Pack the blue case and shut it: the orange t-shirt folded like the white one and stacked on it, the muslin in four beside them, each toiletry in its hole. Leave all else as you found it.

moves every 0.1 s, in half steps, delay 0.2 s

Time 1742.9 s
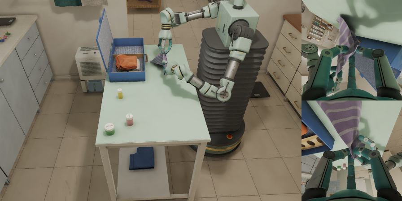C542 R519710608494594466574481435003t500491645i510505645m493502644e541688687 L523731598464539585467580449020t500518646i515491646m484491646e606735528

hold
hold
hold
hold
hold
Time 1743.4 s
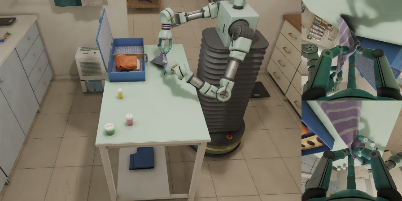C542 R519710608494594466574481435003t500491645i510505645m493502644e541688687 L523731598464539585467580449020t500518646i515491647m485491646e606735528

hold
Lt500495500i496503500m503502500
hold
Lt500495500i496503500m504502500
Lt500495500i495502500m504502500
Lt500495500i495502500m504502500
Lt500495500i495503500m504502500
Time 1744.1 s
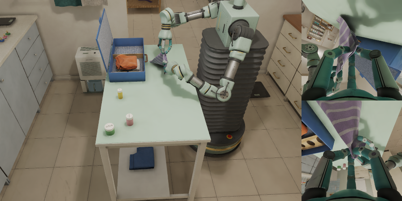C542 R519710608494594466574481435003t500491645i510505645m493502644e541688687 L523731598464539585467580449010t500512646i511494647m488493646e606735528

Lt500495500i495503500m504503500
Lt500494500i494504499m505503500
Lt500493499i497502498m505503499
Lm507503499
